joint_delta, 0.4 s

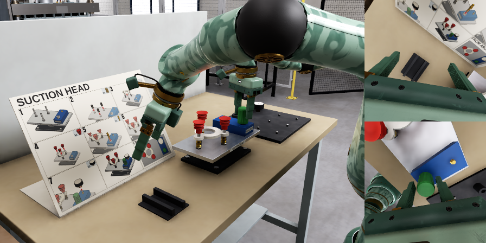R joints 78 9 -70 88 118 -133 -121, 477 -2 133, 0 0 -100, 89 -45 0, 46. L joints -51 121 43 102 -118 65 45, 551 393 153, 37 12 -92, 31 -95 0, 110. Torso joints 313. Base. Camera 75 951 482, 52 -78 -35, -83 -56 0

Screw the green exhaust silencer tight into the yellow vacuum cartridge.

R501500498500500501503454 L500500500501500500500500 B500500500
